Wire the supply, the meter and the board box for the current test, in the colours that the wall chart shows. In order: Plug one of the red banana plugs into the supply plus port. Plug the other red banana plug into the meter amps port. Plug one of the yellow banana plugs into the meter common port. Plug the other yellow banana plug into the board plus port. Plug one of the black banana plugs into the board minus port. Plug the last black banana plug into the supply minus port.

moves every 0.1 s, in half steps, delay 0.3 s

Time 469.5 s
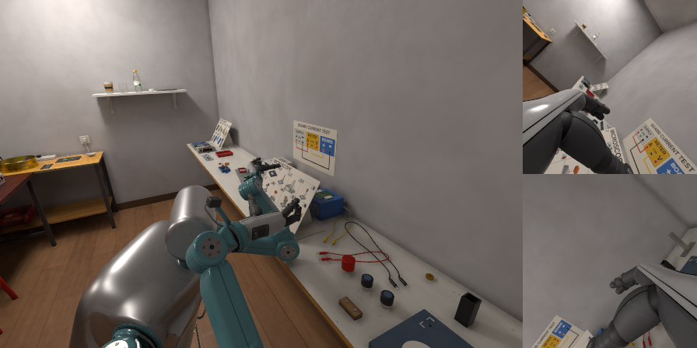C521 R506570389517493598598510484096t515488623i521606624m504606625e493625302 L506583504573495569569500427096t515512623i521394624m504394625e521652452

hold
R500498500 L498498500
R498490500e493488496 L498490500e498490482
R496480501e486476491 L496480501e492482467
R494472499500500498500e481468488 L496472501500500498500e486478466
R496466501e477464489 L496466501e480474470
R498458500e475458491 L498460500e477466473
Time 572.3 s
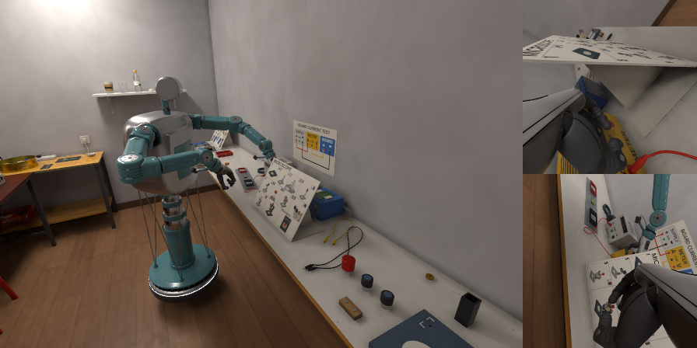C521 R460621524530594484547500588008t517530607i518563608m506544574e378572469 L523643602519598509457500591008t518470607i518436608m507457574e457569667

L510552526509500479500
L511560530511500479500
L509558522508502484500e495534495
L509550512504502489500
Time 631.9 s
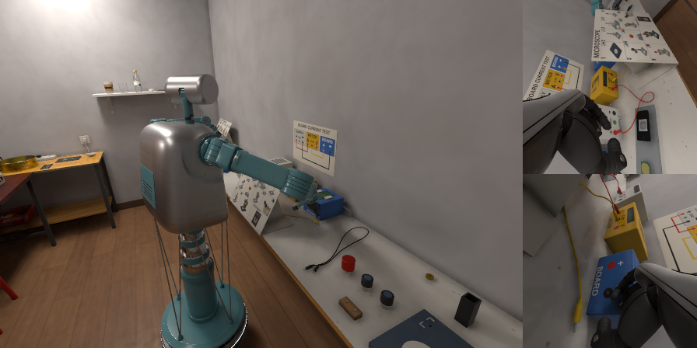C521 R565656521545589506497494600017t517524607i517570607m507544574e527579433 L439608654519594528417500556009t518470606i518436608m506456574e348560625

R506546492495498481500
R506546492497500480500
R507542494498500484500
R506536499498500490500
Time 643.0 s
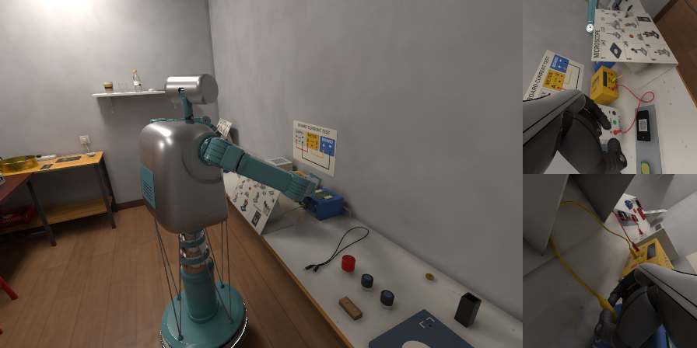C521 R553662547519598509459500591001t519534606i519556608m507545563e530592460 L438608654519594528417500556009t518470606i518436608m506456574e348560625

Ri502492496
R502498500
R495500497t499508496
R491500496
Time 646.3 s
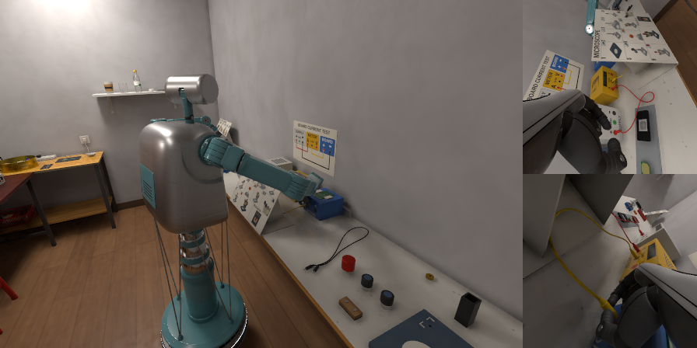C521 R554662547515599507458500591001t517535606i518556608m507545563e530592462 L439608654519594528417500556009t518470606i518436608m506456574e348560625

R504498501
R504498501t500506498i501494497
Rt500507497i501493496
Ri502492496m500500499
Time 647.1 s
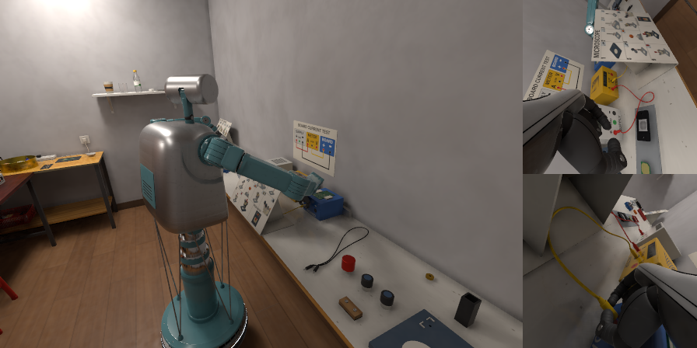C521 R554662547515599507458500591001t518535606i519556608m507545563e530593463 L438608654519594528417500556009t518470606i518436608m506456574e348560625

R502498501512500474500
R502498501506500490500
R505498503
hold
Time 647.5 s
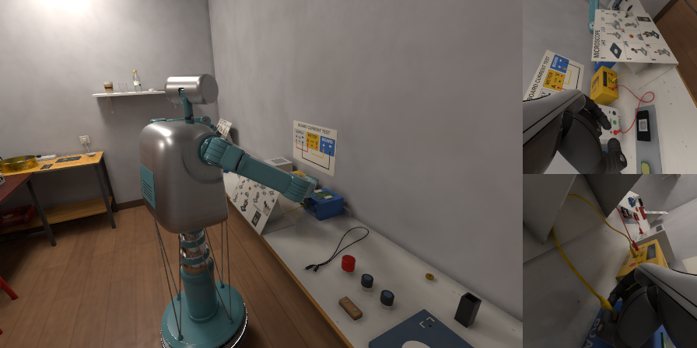C521 R555662548532594514458501591001t518535606i519556608m507545562e530592457 L439608654519594528417500556009t518470606i518436608m506456574e348560625

hold
hold
Rt501513493i502487492m500500501
R509498502500500500500t501517490i503483488
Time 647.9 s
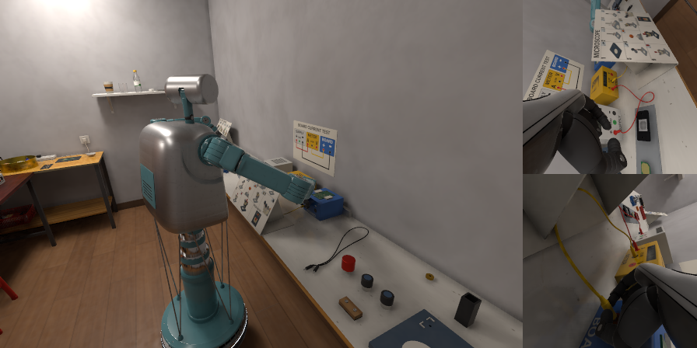C521 R555662548536592516458500591001t518535606i519556608m507545562e529593456 L438608654519594528417500556009t518470606i518436608m506456574e348560625

R515496503t501518490
R517496504
R520494506t501518490m500500499
R520492506
R522490505
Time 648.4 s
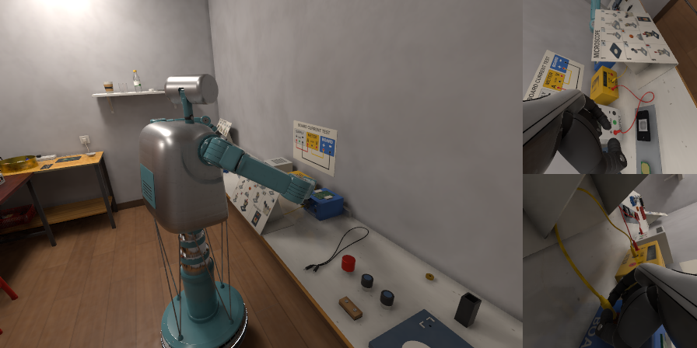C521 R556663548535592516458500591001t518535606i519556608m507545563e529593456 L438608654519594528417500556009t518470606i518436608m506456574e348560625

hold
hold
R513496503
R513498503
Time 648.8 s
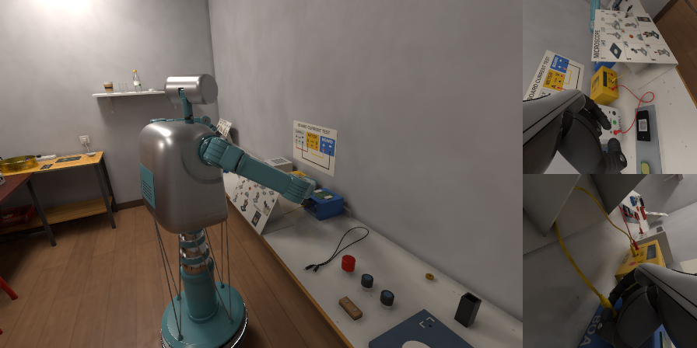C521 R557663548535592516457501590000t519536606i519556608m507545562e529593457 L438608653519594528417500556009t518470606i518436608m506456574e348560625

R514498505
hold
R514496505
R514494505
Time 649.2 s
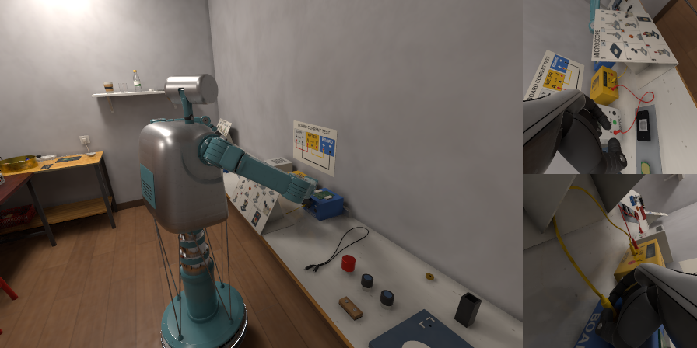C521 R557662548535592516457500590000t519536606i519556608m507545562e530593457 L438608653519594528417500556009t518470606i518436608m506456574e348560625

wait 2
R509494504i503482487e504492501
R504496501e504492499
R498498500
R496498499
hold
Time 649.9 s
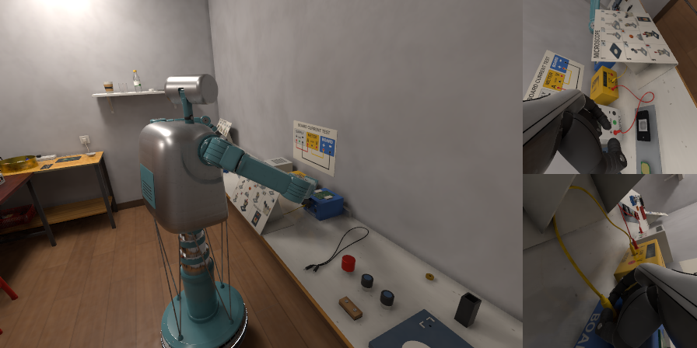C521 R557662548535592516457500590000t519536606i519556608m507545562e530592457 L438608653519594528417500556009t518470606i518436608m506456574e348560625

hold
R498496500t501513493i503486491
R498490500t500505498i501495497
R498474499t500499500i501500500
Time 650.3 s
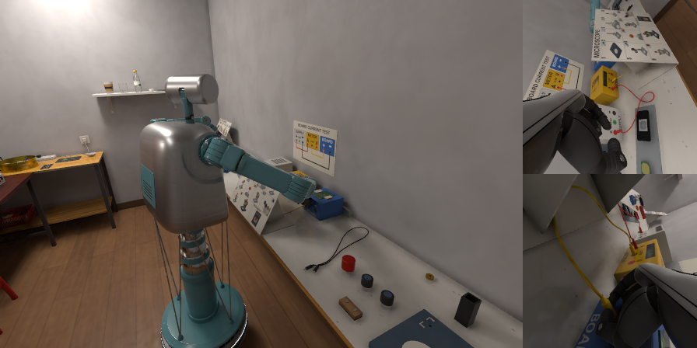C521 R557662548536592516458500591000t518536606i519556608m507545562e530592457 L439608654519594528417500556009t518470606i518436608m506456574e348560626

R495454497500500500500t500499500i500501500
R486436493496500507500t500498500i500502500
R480426492493500516500t500494500i499508500m500499505
R479420491491502521500t500496500m500498507
R477422491491502521500m500499509
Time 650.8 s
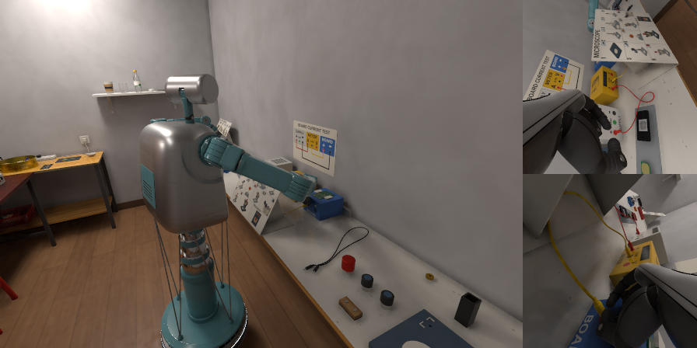C521 R556657548536592516458500591000t518535606i519556608m507545562e531590455 L439608654519594528417500556009t518470606i518436608m506456574e348560625

R482436492492500516500t500499500
R486456495495500512500m500501505
R495478497497500507500
R498492500
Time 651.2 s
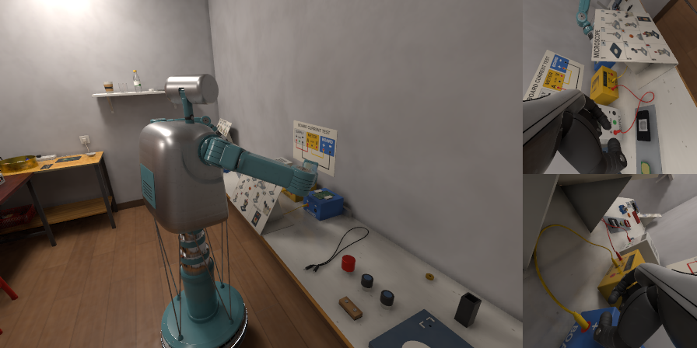C521 R552641546524596511459500591007t518531606i518564608m507543569e533583453 L439608654519594528417500556009t518470606i518436608m506456574e348560625

Re502492501
hold
hold
R500502498
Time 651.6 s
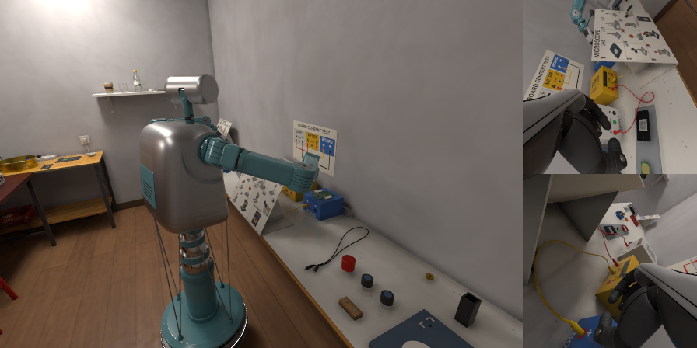C521 R550635545519598509459500591009t518530606i518564608m507544574e533580452 L439608654519594528417500556009t518470606i518436608m506456574e348560625

hold
hold
hold
R500502500
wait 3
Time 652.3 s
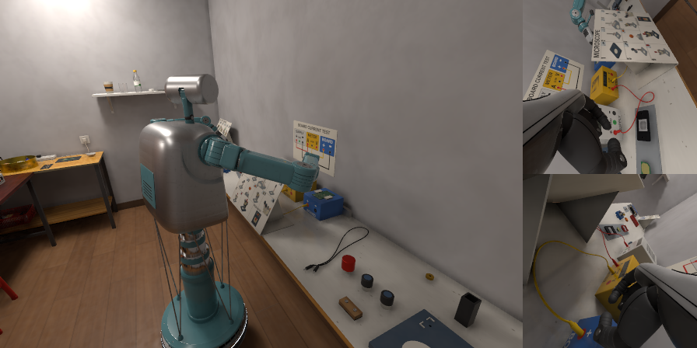C521 R550635545519598509459500591009t518530606i518564608m507544574e534580452 L439608654519594528417500556009t518470606i518436608m506456574e348560625

R503500485500508500500
R507502470500516500500
R513504452502526500500
R517504441502534500500
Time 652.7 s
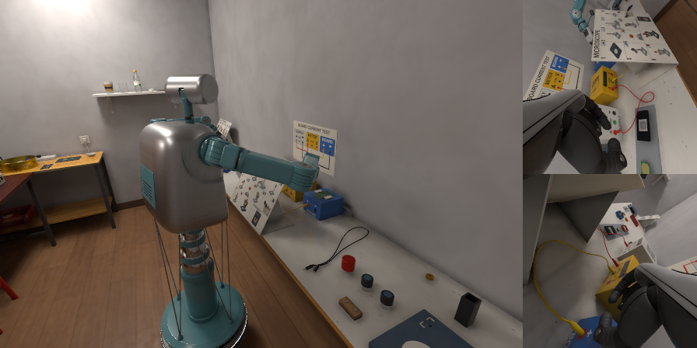C521 R550636545519598509459500591009t518530606i518564608m507544574e534580452 L439608654519594528417500556009t518470606i518436608m506456574e348560625

R517504432502538500500
R516506430502538500500
R518506430502540500500
R518506430500540500500
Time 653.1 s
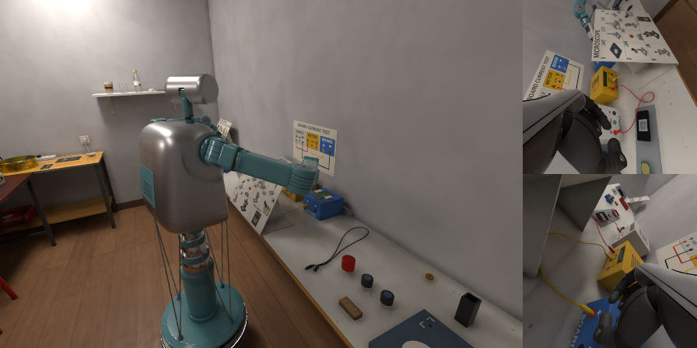C521 R553636534521598505479499598009t518530606i518564608m507544574e531578443 L439608654519594528417500556009t518470606i518436608m506456574e348560625

R518506430500540500500
R518504430502540500500
R518506430502540500500
R520506429502540500500
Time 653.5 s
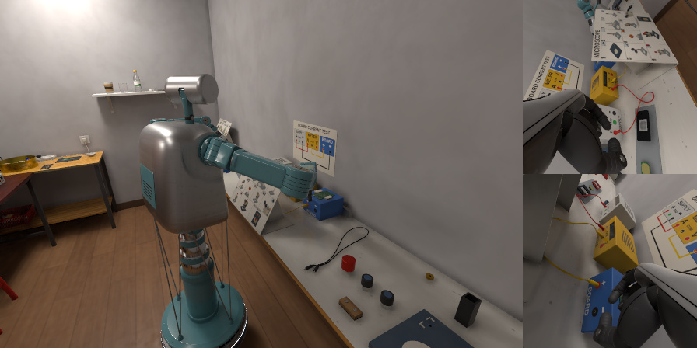C521 R556638519522598500508498600009t518530606i518564608m507544574e526574430 L439608654519594528417500556009t518470606i518436608m506456574e348560625

R520506429502540500500
R518504430502540500500
R518506430500540500500
R518506430500540500500
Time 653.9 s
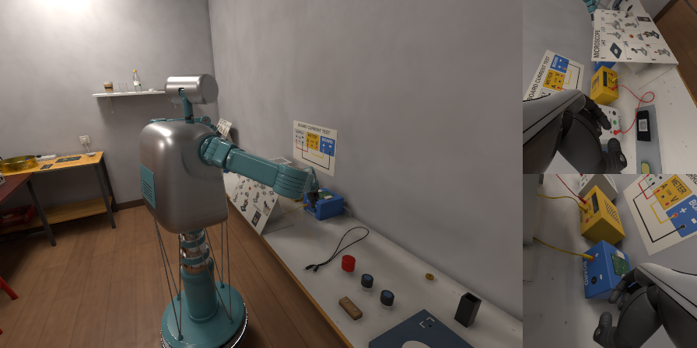C521 R560639504522598495536497593009t518530606i518564608m507544574e520570420 L439608654519594528417500556009t518470606i518436608m506456574e348560625

R517506432502540500500
R515506435502540500500
R509508440500538500500
R504508446500538500500
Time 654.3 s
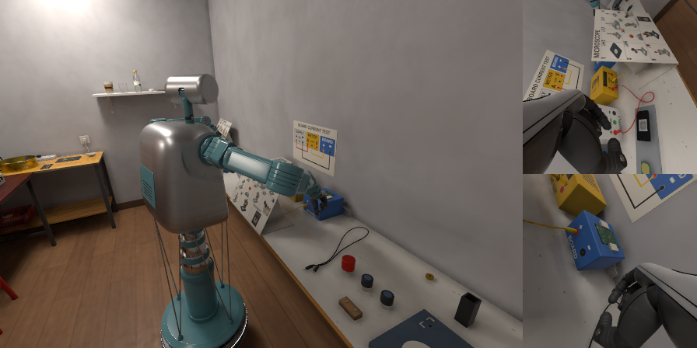C521 R564640491520598491558496581009t518530606i518564608m507544574e515565413 L439608654519594528417500556009t518470606i518436608m506456574e348560625

R495510454500538500500
R491510461500538500500
R484510469500538500500
R481510472500538500500
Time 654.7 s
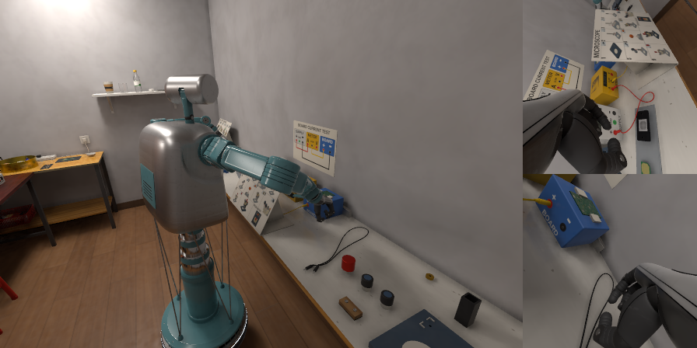C521 R566641476516598486581495559009t518530606i518564608m507544574e512561410 L439608654519594528417500556009t518470606i518436608m506456574e348560625

R479512472500538500500
R478512474500538500500
R478512474498538500500
R479512474498536500500
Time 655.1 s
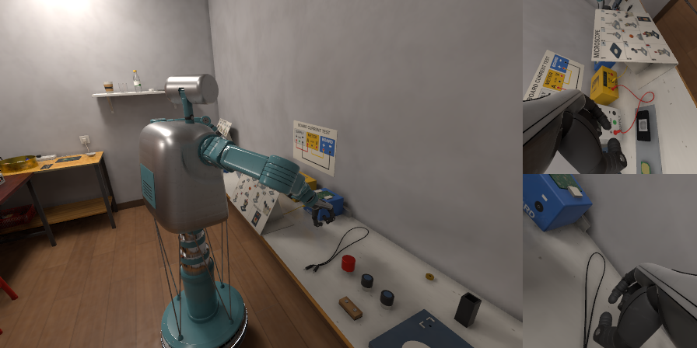C521 R562643470512598483594494534009t518530606i518564608m507544574e511561409 L439608654519594528417500556009t518470606i518436608m506456574e348560625

R479512472500536500500
R479512472500538500500
R479512472499538502500
R479512474499538502500
